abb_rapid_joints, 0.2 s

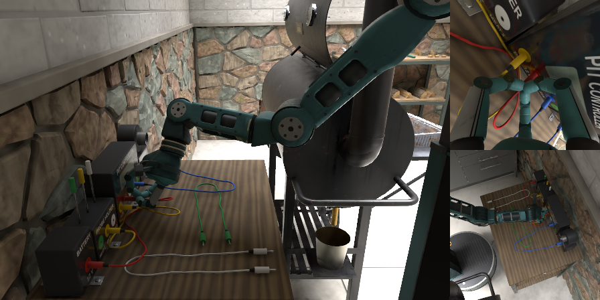R joints 24 34 63 34 -91 35, 648 -160 919, 62 -13 -77, 26 -90 35, 0, tips 0 -10 138, 4 2 135, -9 5 138. Torso joints 751. Base. Camera 492 626 1354, -8 -93 -37, -100 9 -2
MoveAbsJ [23.6,34.3,63.0,34.4,-90.8,35.1], vmax, fine, tool0;
g_MoveTo 0.0;
Set_thumb [0.0,-9.7,137.7];
Set_index [4.3,2.5,134.8];
Set_middle [-8.9,5.1,138.1];
Set_torso [750.7];
Set_base [0.0,0.0,0.0];

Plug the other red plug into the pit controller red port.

MoveAbsJ [23.7,33.9,63.7,34.4,-90.9,35.1], vmax, fine, tool0;
g_MoveTo 25.7;
Set_thumb [0.0,15.3,113.7];
Set_index [-21.4,-12.3,103.1];
Set_middle [21.2,-11.9,101.1];
Set_base [0.1,0.0,0.0];
